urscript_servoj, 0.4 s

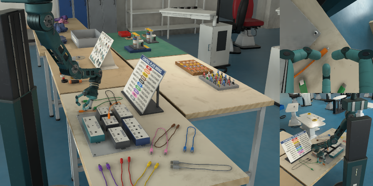R joints -75 25 50 -13 -109 -79, 120 305 854, -53 -22 -82, -71 64 28, 27, tips 0 -22 136, 19 11 137, -19 11 136. Torso joints 827. Base. Camera 987 -1486 1744, -24 90 -37, 97 26 0
servoj([-1.3007, 0.4287, 0.8797, -0.2200, -1.8963, -1.3832])
rq_move(209)
set_thumb([0.000, -0.022, 0.136])
set_index([0.019, 0.011, 0.137])
set_middle([-0.019, 0.011, 0.136])
set_torso([0.827])
set_base([0.000, 0.000, 0.0000])

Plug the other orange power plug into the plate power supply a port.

servoj([-1.2926, 0.4867, 0.6750, -0.2133, -1.7452, -1.3571])
rq_move(208)
set_index([0.018, 0.011, 0.136])
set_middle([-0.020, 0.011, 0.136])
